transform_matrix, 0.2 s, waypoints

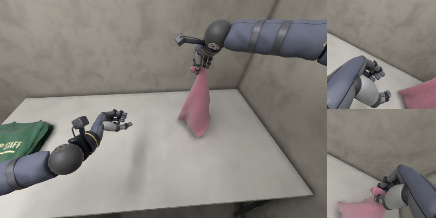R 675 -142 1191, 15 -1 -99, 99 -6 15, 2, tips 15 34 125, 22 50 126, 3 51 127, -13 47 122, -28 49 109. L 478 140 1091, 48 -77 -42, -85 -53 0, 35, tips 15 -22 124, 21 -72 125, 4 -73 125, -12 -73 122, -28 -75 110. Base. Head 0 45. Camera 132 0 1495, 71 0 -71, 0 -100 0
right matrix: 0.065 0.986 0.150 0.675 0.998 -0.064 -0.010 -0.142 0.000 0.151 -0.989 1.191; gripper: 0.002; thumb: 0.015 0.034 0.125; index: 0.022 0.050 0.126; middle: 0.003 0.051 0.127; ring: -0.013 0.047 0.122; little: -0.028 0.049 0.109
left matrix: 0.220 -0.848 0.483 0.478 -0.359 -0.530 -0.768 0.140 0.907 -0.004 -0.421 1.091; gripper: 0.035; thumb: 0.015 -0.022 0.124; index: 0.021 -0.072 0.125; middle: 0.004 -0.073 0.125; ring: -0.012 -0.073 0.122; little: -0.028 -0.075 0.110
base: 0.000 0.000 0.000
head: -0.001 0.785

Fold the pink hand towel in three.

right matrix: 0.048 0.986 0.159 0.655 0.999 -0.047 -0.008 -0.135 0.000 0.159 -0.987 1.216; gripper: 0.000; thumb: 0.019 0.070 0.109; index: 0.019 0.033 0.117; middle: 0.005 0.040 0.121
left matrix: 0.220 -0.847 0.483 0.478 -0.359 -0.531 -0.768 0.140 0.907 -0.004 -0.421 1.091; gripper: 0.036; middle: 0.004 -0.072 0.125
